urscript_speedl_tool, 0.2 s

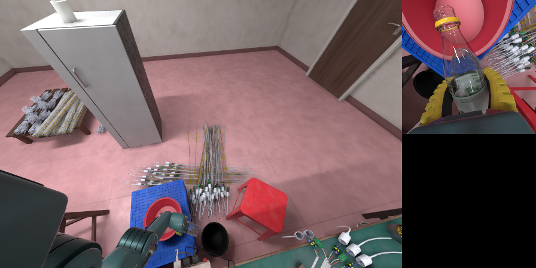R -116 1028 65, 0 100 -1, 31 1 95, 54. Base. Head 98 52. Camera 1480, 0 79 62, 100 0 0

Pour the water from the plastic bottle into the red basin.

speedl(in_tool([0.012, -0.002, -0.016, 0.02, -0.54, 0.03]), a=5)
rq_move(132)
set_base([0.000, 0.000, 0.00])
set_head([0.00, 0.00])
